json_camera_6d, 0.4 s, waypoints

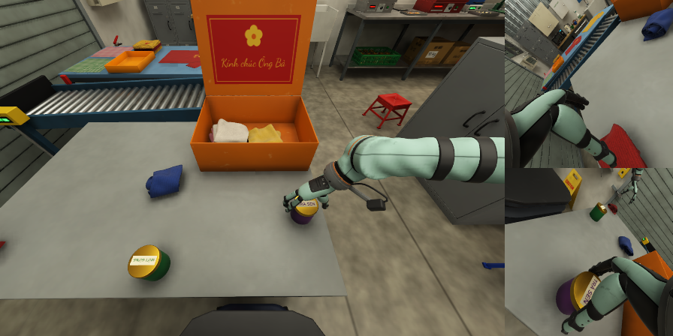R 144 105 455, 9 63 77, -100 6 7, 81, tips 13 -10 103, 18 89 104, 3 89 105. L -651 131 316, 0 64 77, 4 77 -64, 81, tips 13 11 103, 18 -89 104, 3 -90 105. Base. Head 0 36. Camera 474, 0 -64 -77
{"right": {"position": [0.144, 0.105, 0.455], "rotation": [0.005, 0.772, -0.636, -0.996, 0.061, 0.065], "gripper": 0.081, "thumb": [0.013, -0.010, 0.103], "index": [0.018, 0.089, 0.104], "middle": [0.003, 0.089, 0.105]}, "left": {"position": [-0.651, 0.131, 0.316], "rotation": [0.999, -0.030, 0.026, 0.040, 0.771, -0.636], "gripper": 0.081, "thumb": [0.013, 0.011, 0.103], "index": [0.018, -0.089, 0.104], "middle": [0.003, -0.090, 0.105]}, "base": [0.000, 0.000, 0.000], "head": [0.001, 0.621]}

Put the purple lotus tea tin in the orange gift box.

{"right": {"position": [0.144, 0.107, 0.457], "rotation": [-0.004, 0.767, -0.642, -0.997, 0.048, 0.063], "gripper": 0.081, "thumb": [0.013, -0.011, 0.103], "index": [0.018, 0.089, 0.104], "middle": [0.003, 0.089, 0.105]}, "left": {"position": [-0.676, 0.149, 0.313], "rotation": [0.999, -0.028, 0.031, 0.042, 0.769, -0.638], "gripper": 0.081, "thumb": [0.013, 0.010, 0.103], "index": [0.018, -0.089, 0.105], "middle": [0.003, -0.089, 0.105]}, "base": [0.000, -0.001, 0.000], "head": [0.001, 0.621]}
